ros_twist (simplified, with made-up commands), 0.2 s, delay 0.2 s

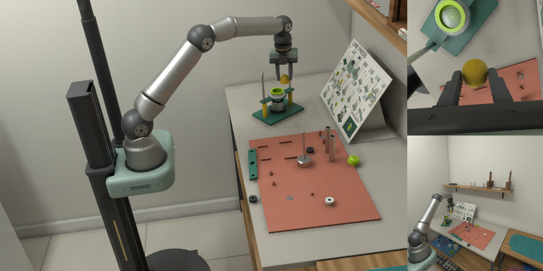R 631 262 221, 0 0 -100, 97 -26 0, 38. Base. Camera 310 -1445 1086, -2 84 -54, 99 -6 -13

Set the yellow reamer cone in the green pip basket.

twist: {linear: {x: -0.030, y: 0.136, z: -0.137}, angular: {x: 0.00, y: 0.00, z: 0.00}}
gripper: {position: 0.028}
cmd_vel: {linear: {x: 0.000, y: 0.000}, angular: {z: 0.00}}
